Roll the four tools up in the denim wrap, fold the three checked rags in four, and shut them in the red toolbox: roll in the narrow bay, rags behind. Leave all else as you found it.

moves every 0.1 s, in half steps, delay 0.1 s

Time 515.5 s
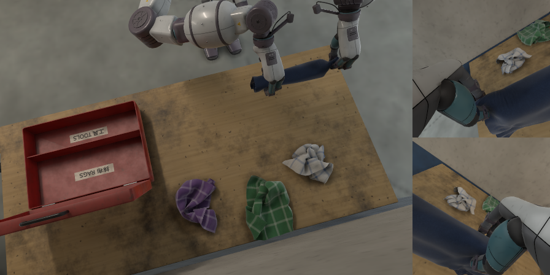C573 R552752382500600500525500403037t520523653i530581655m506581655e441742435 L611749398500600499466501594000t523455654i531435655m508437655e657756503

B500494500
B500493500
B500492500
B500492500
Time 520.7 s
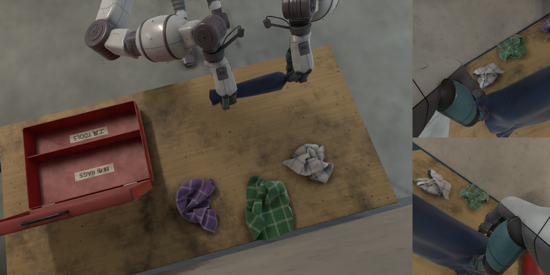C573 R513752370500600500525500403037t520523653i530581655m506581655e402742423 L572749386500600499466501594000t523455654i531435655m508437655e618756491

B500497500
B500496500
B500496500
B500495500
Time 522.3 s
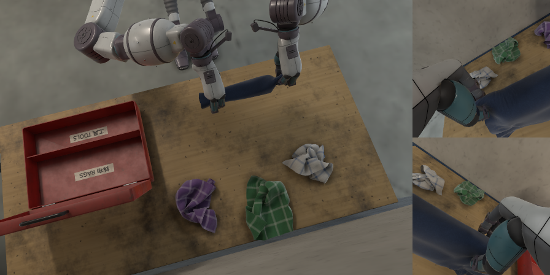C573 R503752367500600500525500403037t520523653i530581655m506581655e392742420 L562749383500600499466501594000t523455654i531435655m508437655e608756488

B500489500
B500489500
B500488500
B500488500
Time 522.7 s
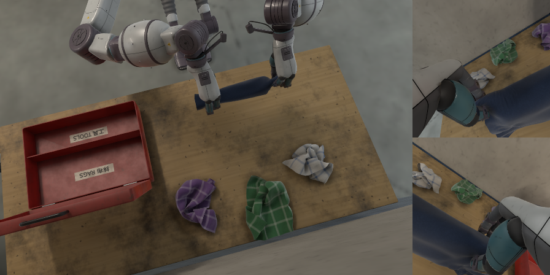C573 R499752366500600500525500403037t520523653i530581655m506581655e388742418 L558749382500600499466501594000t523455654i531435655m508437655e604756487

B500488500
B500489500
B500489500
B500489500
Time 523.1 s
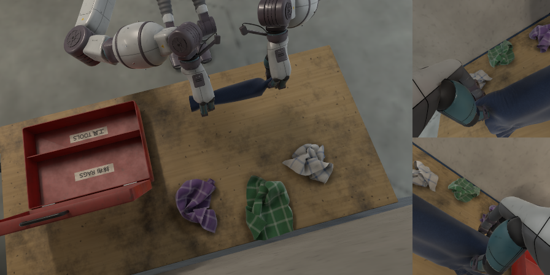C573 R494752364500600500525500403037t520523653i530581655m506581655e384742417 L553749380500600499466501594000t523455654i531435655m508437655e600756486

B500488500
B500488500
B500488501
B500489501
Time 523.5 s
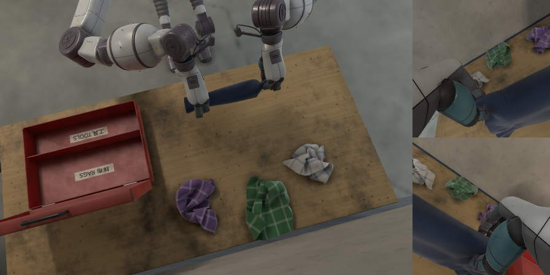C573 R489752363500600500525500403037t520523653i530581655m506581655e379742416 L549749379500600499466501594000t523455654i531435655m508437655e595756484

B500489500
B500489500
B500489500
B500489500
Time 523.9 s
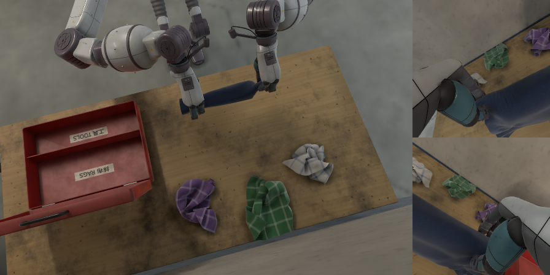C573 R486752362500600500526500403037t520523653i530581655m506581655e375742414 L545749378500600499465501594000t523455654i531435655m508437655e591756483

B500490500
B500491500
B500491500
B500491500
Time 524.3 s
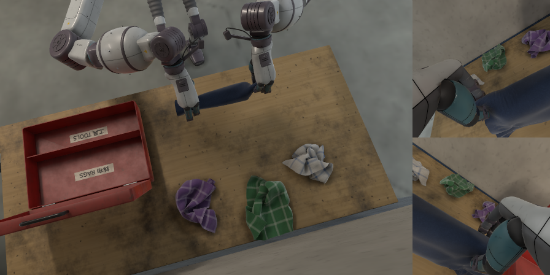C573 R482752360500600500526500403037t520523653i530581655m506581655e371742413 L541749376500600499466501594000t523455654i531435655m508437655e587756482

B500491500
B500492500
B500493500
B500494500
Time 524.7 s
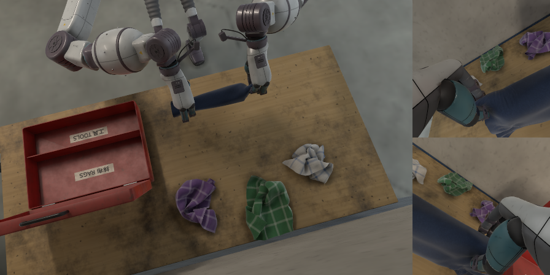C573 R478752359500600500526500403037t520523653i530581655m506581655e368742412 L537749375500600499466501594000t523455654i531435655m508437655e583756481

B500494500
B500494500
B500495500
B500496500
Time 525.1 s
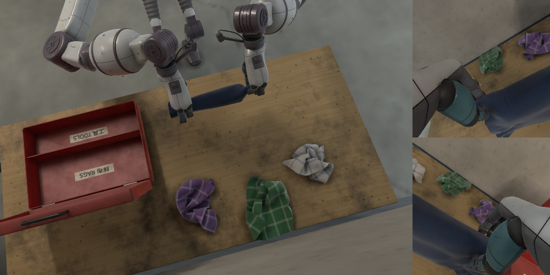C573 R476752359500600500526500403037t520523653i530581655m506581655e365742411 L535749375500600499465501594000t523455654i531435655m508437655e581756480

B500496500
B500497500
B500497500
hold
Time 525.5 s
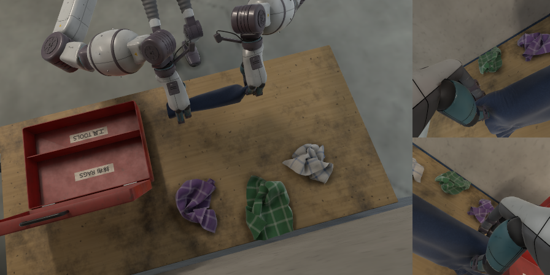C573 R475752358500600500526500403037t520523653i530581655m506581655e364742411 L534749374500600499465501594000t523455654i531435655m508437655e580756480

hold
B500499500
B500497500
B500494500
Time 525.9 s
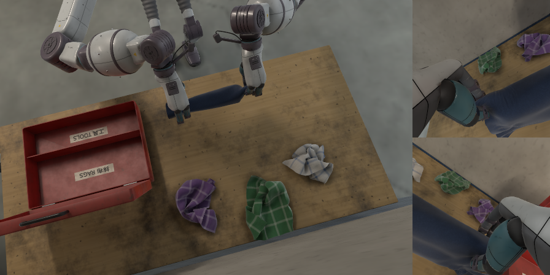C573 R474752358500600500526500403037t520523653i530581655m506581655e363742411 L533749374500600499466501594000t523455654i531435655m508437655e579756479

B500494500
hold
hold
B500499500
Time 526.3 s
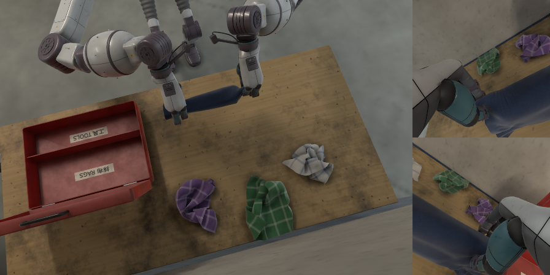C573 R472752357501600500526500403037t520523653i530581655m506581655e361742410 L531749373500600499466501594000t523455654i531435655m508437655e577756479

hold
B500497500
B500496500
B500496500
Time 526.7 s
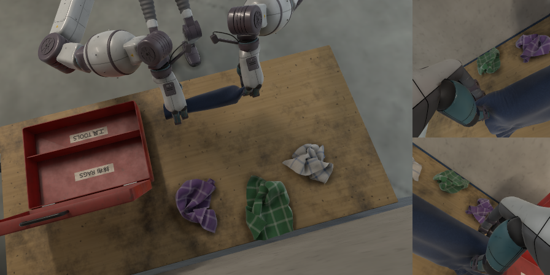C573 R471752357500600500526500403037t520523653i530581655m506581655e360742410 L530749373500600499466501594000t523455654i531435655m508437655e576756478

B500496500
B500495500
B500494500
B500493500
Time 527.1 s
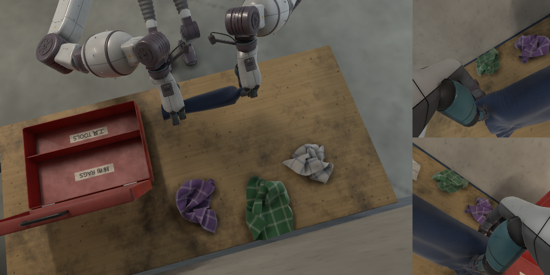C573 R470752357500600500526500403037t520523653i530581655m506581655e358742409 L529749373500600499465501594000t523455654i531435655m508437655e574756478

B500493500
B500493500
B500492500
B500491500
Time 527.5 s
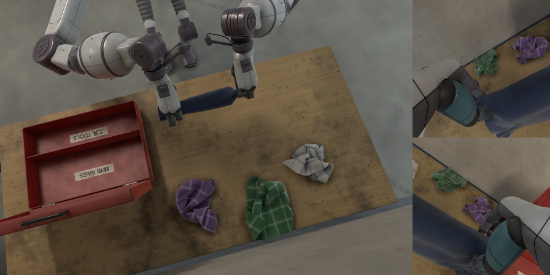C573 R467752356500600500526500403037t520523653i530581655m506581655e356742408 L526749372500600499466501594000t523455654i531435655m508437655e572756477

B500491500
B500491500
B500490500
B500490501
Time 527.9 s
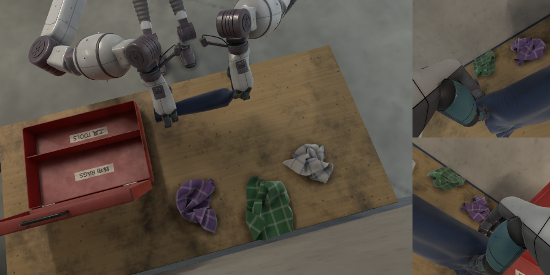C573 R463752355500600500526500403037t520523653i530581655m506581655e353742407 L522749371500600499466501594000t523455654i531435655m508437655e569756476

B500490500
B500489500
B500489500
B500489500
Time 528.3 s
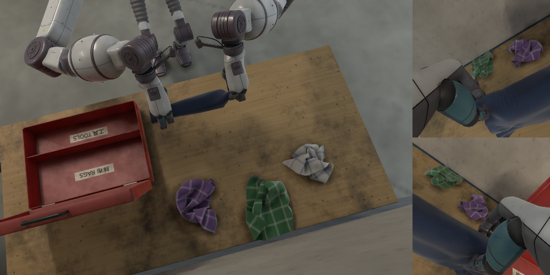C573 R459752353500600500526500403037t520523653i530581655m506581655e349742406 L519749370500600499465501594000t523455654i531435655m508437655e565756475

B500489500
B500488500
B500488500
B500488500
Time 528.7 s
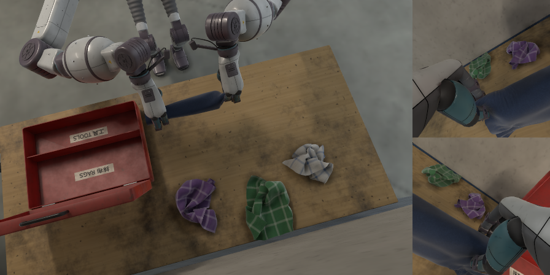C573 R455752352500600500526500403037t520523653i530581655m506581655e345742405 L514749368500600499465501594000t523455654i531435655m508437655e560756474

B500488500
B500488500
B500489500
B500489500
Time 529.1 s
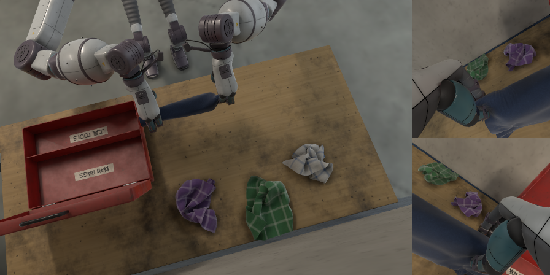C573 R450752351500600500526500403037t520523653i530581655m506581655e340742403 L509749367500600499465501594000t523455654i531435655m508437655e556756472

B500489500
B500488500
B500489500
B500489500
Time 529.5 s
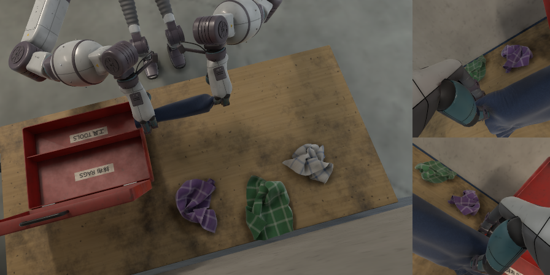C573 R446752349500600500526500403037t520523653i530581655m506581655e335742402 L505749365500600499465501594000t523455654i531435655m508437655e551756471

B500490500
B500490501
B500490501
B500490500
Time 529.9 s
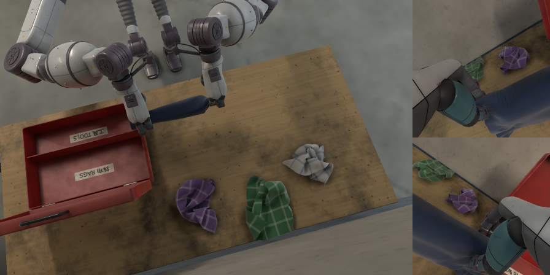C573 R442752348500600500526500403037t520523653i530581655m506581655e331742401 L501749364500600499465501594000t523455654i531435655m508437655e547756470

B500491500
B500492500
B500492500
B500492500
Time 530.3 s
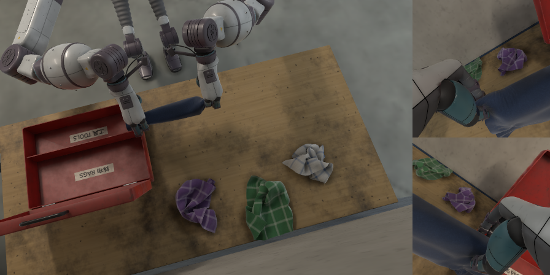C573 R439752347500600500526500403037t520523653i530581655m506581655e328742399 L498749363500600499465501594000t523455654i531435655m508437655e544756469

B500493500
B500494500
B500494500
B500494500
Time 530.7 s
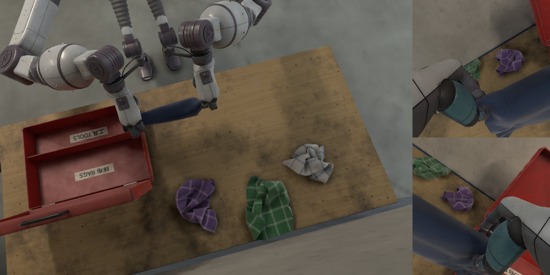C573 R436752346500600500526500403037t520523653i530581655m506581655e325742398 L495749362500600499465501594000t523455654i531435655m508437655e541756468

B500495500
B500496500
B500497500
B500498500
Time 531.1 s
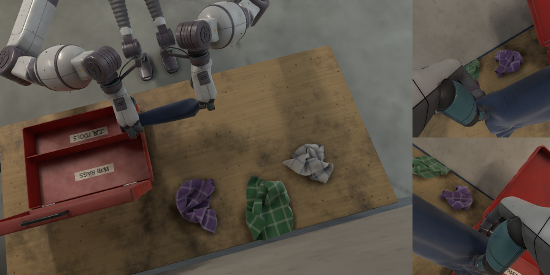C573 R434752345500600500526500403037t520523653i530581655m506581655e323742398 L493749362500600499465501594000t523455654i531435655m508437655e539756467

B500498500
hold
hold
B500498500
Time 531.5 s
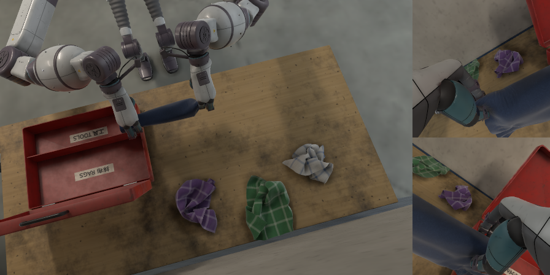C573 R433752345500600500526500403037t520523653i530581655m506581655e322742398 L493749361500600499465501594000t523455654i531435655m508437655e538756467

B500495500
B500494500
hold
B500498500
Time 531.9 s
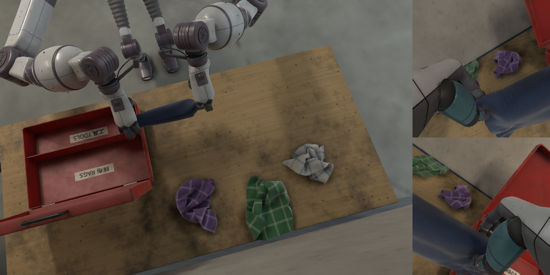C573 R432752345500600500526500403037t520523653i530581655m506581655e321742397 L491749361500600499465501594000t523455654i531435655m508437655e537756466

hold
B500499500
B500498500
B500497500
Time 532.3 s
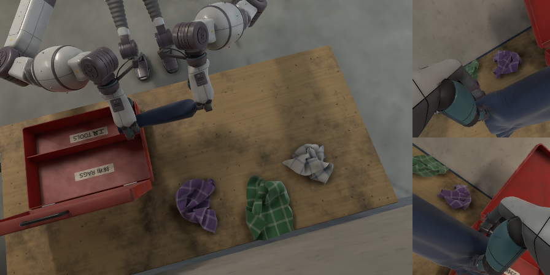C573 R432752345500600500526500403037t520523653i530581655m506581655e320742397 L491749361500600499465501594000t523455654i531435655m508437655e536756466

B500496500
B500495500
B500495500
B500494500
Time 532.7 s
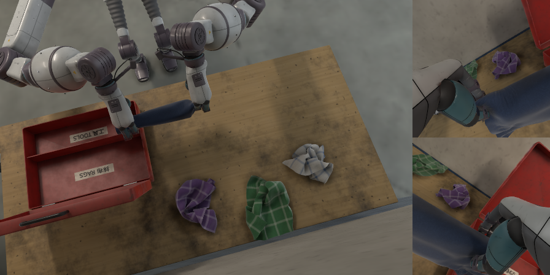C573 R430752344500600500526500403037t520523653i530581655m506581655e319742397 L489749360500600499465501594000t523455654i531435655m508437655e535756466

B500494500
B500493500
B500493500
B500492500
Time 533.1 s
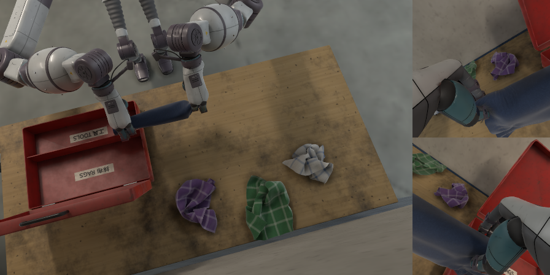C573 R427752343500600500526500403037t520523653i530581655m506581655e317742396 L486749360500600499465501594000t523455654i531435655m508437655e532756465

B500492500
B500491500
B500491500
B500490500
